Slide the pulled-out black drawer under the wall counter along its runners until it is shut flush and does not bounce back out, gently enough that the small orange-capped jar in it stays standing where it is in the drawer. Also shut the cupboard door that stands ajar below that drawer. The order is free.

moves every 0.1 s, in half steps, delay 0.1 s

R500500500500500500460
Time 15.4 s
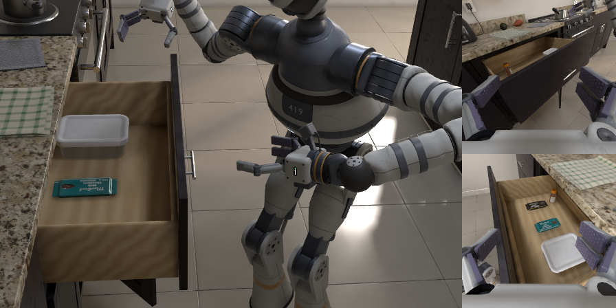C533 R447681665476550417403496526120e496710721 L520688543419521555558513580120e629656528

R500496488504500497460e497484510
R498492467509500491460e483462520
R502488442518500486500
R506484420523500481460
R514480409527500479460
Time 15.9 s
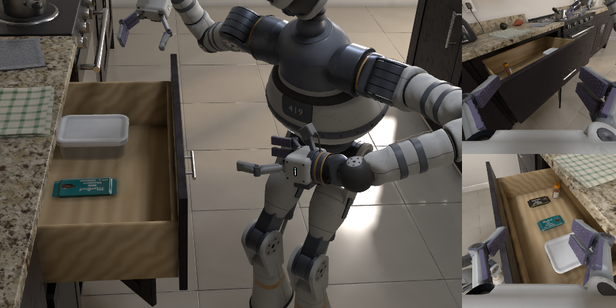C533 R447680657480560422403501526090e492703724 L520688543419521555558513581120e629657528

R520484406529500478460
R532488407529502480460
R542492409529502482460
R552498410528502484460
R560504413528504486460
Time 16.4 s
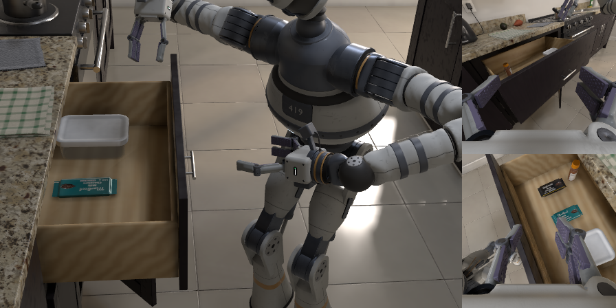C533 R454676633492581442405512528045e467677719 L520688543419521555558513581120e629656528

R567510418526504489460
R573518423525504491500
R576526429525506493500
R577536433523508495500
R575546437520510499500
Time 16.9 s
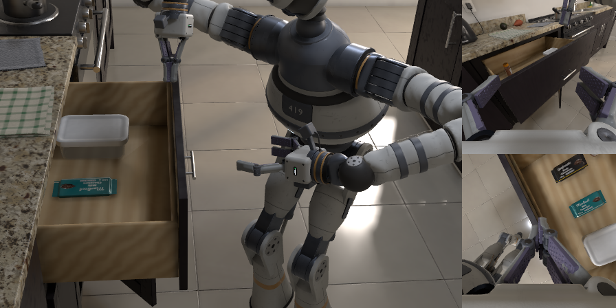C533 R472681613497593464407511536000e447656693 L520688543419521555558513581120e629656528

R570556445520510503500
R563568450517512506500
R554578455515514510500
R539586461510518513500e512494375
R525594465508518515500
